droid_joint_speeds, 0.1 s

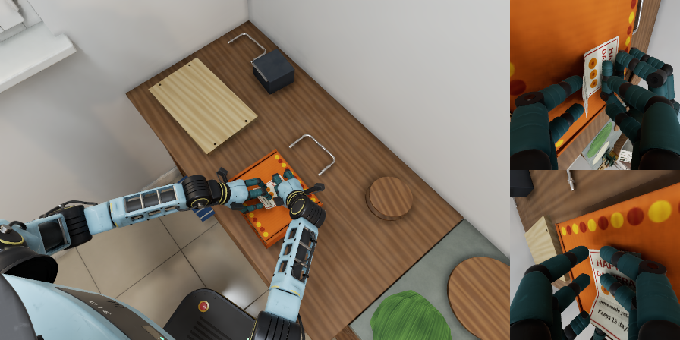R joints 25 -9 -12 53 33 -48 124, 587 19 886, 42 57 -70, -42 -57 -71, 11, tips 19 -14 131, 19 13 131, -19 13 131, -19 -13 131. L joints 13 24 -43 89 -147 34 2, 512 44 900, 55 -52 -66, 60 -30 74, 25, tips 19 20 131, 19 -21 131, -19 -21 131, -19 21 131. Torso joints 866. Base. Camera 231 -164 1854, 33 26 -91, 55 -83 -4

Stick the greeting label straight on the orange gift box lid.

[0.00, 0.00, 0.00, 0.00, 0.00, 0.00, 0.00, 0.74, 0.000, 0.000, 0.000, 0.000, 0.000, 0.000, 0.000, 0.013, -0.008, 0.000, 0.000, 0.000, -0.22, 0.12, 0.07, 0.29, -0.13, 0.04, 0.10, 0.77, 0.000, 0.000, 0.000, 0.000, 0.000, 0.000, 0.000, 0.000, 0.000, 0.000, 0.000, 0.000, 0.000, 0.000, 0.000, 0.00]
